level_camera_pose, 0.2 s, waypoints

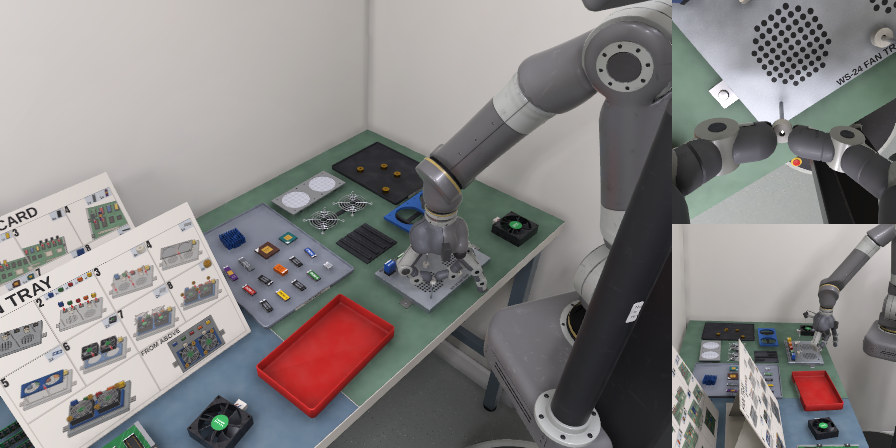R 185 813 815, 2 100 6, 99 -3 10, 6, tips 0 -17 158, 30 96 176, 0 13 160, -30 95 176. Base. Camera 885, -2 63 78, 100 3 0
R546703454502600506599497510006t500500500i500500500m500500500r500500500 B500500500

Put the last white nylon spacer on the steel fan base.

R546706454502600506599497510000t500504498m500492497
